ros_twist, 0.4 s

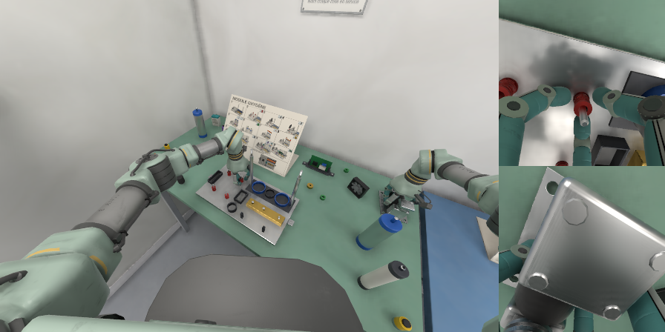R 522 -567 880, 0 0 -100, 39 92 0, 27, tips 0 -50 146, 5 5 146, -5 5 146. L 606 68 890, 2 -10 -99, 24 -97 10, 25, tips 0 21 146, 18 -10 146, -18 -10 146. Base. Camera 110 1 1493, 69 4 -72, 5 -100 0

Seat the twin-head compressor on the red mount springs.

right_twist: {linear: {x: 0.001, y: 0.027, z: 0.150}, angular: {x: 0.01, y: 0.01, z: 0.50}}
right_gripper: {position: 0.040}
right_thumb: {thumb_x: 0.000, thumb_y: 0.000, thumb_z: 0.000}
right_index: {index_x: 0.000, index_y: 0.000, index_z: 0.000}
right_middle: {middle_x: 0.000, middle_y: 0.000, middle_z: 0.000}
left_twist: {linear: {x: -0.018, y: 0.044, z: 0.138}, angular: {x: 0.03, y: 0.00, z: 0.00}}
left_gripper: {position: 0.026}
left_thumb: {thumb_x: 0.000, thumb_y: 0.000, thumb_z: 0.000}
left_index: {index_x: 0.000, index_y: 0.000, index_z: 0.000}
left_middle: {middle_x: 0.000, middle_y: 0.000, middle_z: 0.000}
cmd_vel: {linear: {x: 0.000, y: 0.000}, angular: {z: 0.000}}
